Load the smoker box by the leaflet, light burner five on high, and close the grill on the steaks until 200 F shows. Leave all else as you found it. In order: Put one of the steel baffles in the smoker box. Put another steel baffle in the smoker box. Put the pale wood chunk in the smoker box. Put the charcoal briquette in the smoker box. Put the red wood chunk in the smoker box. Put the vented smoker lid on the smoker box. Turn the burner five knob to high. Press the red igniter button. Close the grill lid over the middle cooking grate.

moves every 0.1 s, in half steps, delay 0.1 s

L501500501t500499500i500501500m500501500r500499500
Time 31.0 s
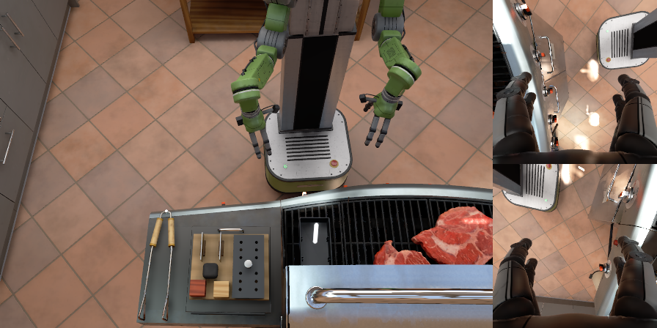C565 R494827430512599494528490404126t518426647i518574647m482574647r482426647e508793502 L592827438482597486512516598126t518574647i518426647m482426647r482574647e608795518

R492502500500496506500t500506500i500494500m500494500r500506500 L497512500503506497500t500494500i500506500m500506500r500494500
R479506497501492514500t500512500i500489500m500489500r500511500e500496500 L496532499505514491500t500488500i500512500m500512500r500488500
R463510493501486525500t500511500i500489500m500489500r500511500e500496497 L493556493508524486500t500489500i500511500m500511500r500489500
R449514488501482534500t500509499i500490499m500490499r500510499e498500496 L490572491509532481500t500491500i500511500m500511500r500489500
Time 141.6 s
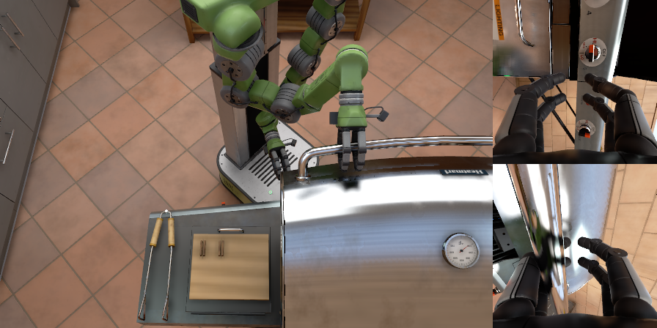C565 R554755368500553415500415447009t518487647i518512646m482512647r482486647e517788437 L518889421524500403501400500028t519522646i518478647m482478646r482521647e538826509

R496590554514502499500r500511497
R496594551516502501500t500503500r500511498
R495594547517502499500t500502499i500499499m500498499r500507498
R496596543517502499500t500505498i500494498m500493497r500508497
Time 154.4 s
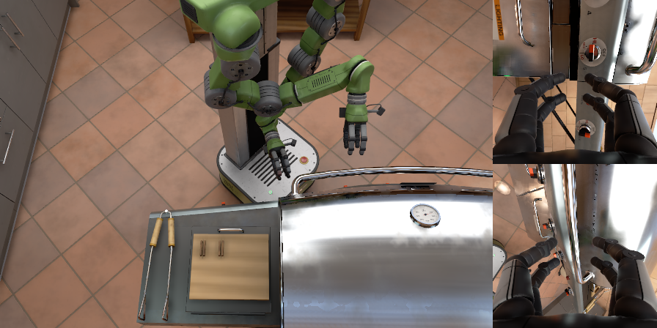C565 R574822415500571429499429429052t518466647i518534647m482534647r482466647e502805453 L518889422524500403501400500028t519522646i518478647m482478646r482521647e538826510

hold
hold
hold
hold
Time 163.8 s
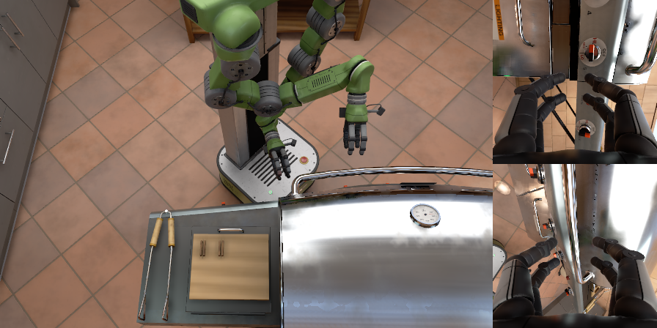C565 R574822415500571429499429429052t518466647i518534647m482534647r482466647e502805453 L518889422524500403501400500028t519522646i518478647m482478646r482521647e538826510

hold
hold
hold
hold
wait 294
done
